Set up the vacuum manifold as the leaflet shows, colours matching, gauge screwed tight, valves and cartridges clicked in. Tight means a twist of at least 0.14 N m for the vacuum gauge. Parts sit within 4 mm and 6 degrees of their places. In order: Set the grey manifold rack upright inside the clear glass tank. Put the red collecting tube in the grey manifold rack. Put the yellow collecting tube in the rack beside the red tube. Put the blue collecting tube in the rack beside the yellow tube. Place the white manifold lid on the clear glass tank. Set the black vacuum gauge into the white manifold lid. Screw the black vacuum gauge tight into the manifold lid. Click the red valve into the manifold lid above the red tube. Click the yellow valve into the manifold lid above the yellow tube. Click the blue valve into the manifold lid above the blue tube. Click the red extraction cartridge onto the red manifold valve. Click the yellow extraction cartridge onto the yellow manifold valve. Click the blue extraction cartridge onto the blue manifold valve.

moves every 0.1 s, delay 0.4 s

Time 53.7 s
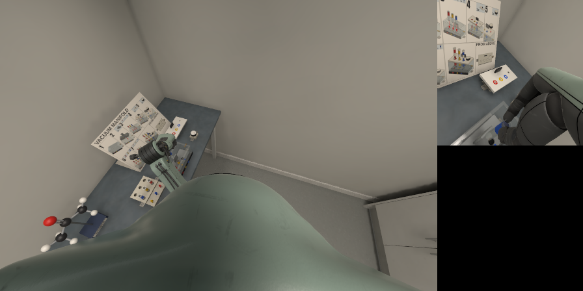C559 R432674351499600505497495600003t519538648i522567650m508554576r486552568e485662260

R501525501
R499514499
R499505499
R500500500
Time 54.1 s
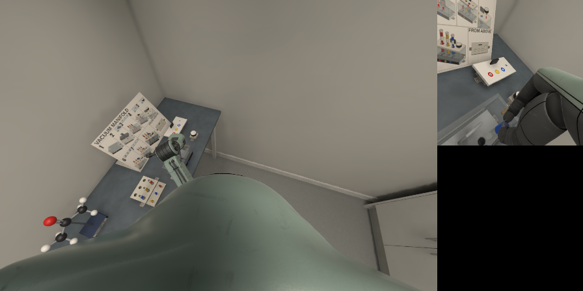C559 R438686356499600505496495600003t519538648i522567650m508554576r486552568e489663257

hold
hold
Rt503513497
R500501500499500500500
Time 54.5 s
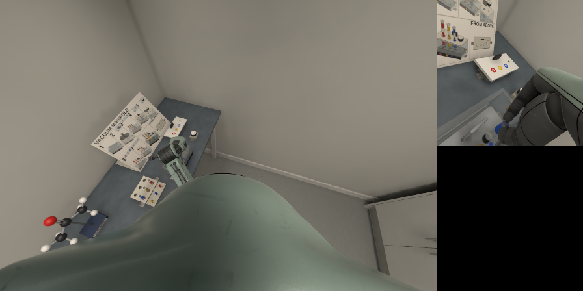C559 R438690356499600506496494600003t519538648i522567650m508554576r486552568e490663256

R500503501
R500506501499500501500
R500510500
R500513499
R500514500
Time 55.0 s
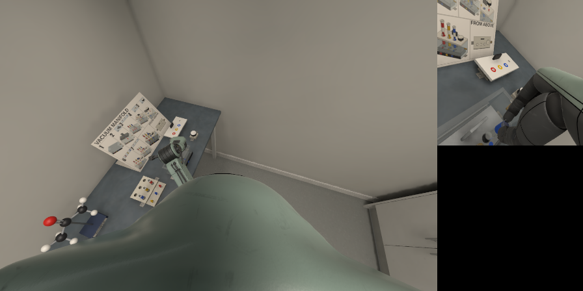C559 R438690356500600505496495600003t520539649i522568650m508554576r486552568e490663256

R500513500
R500510500500500500500
R500507500
hold
